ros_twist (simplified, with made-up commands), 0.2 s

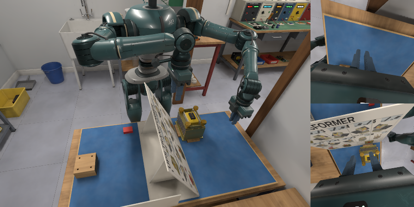R 452 -83 302, 1 0 -100, -99 16 -1, 41. L 541 226 104, 0 0 -100, 97 -23 0, 13. Base. Camera 869 -382 693, -67 34 -66, 42 91 4

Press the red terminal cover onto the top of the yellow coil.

right_twist: {linear: {x: -0.116, y: -0.202, z: 0.124}, angular: {x: 0.01, y: -0.01, z: -0.03}}
right_gripper: {position: 0.041}
left_twist: {linear: {x: 0.000, y: 0.000, z: 0.000}, angular: {x: 0.00, y: 0.00, z: 0.00}}
left_gripper: {position: 0.013}
cmd_vel: {linear: {x: 0.000, y: 0.000}, angular: {z: 0.00}}
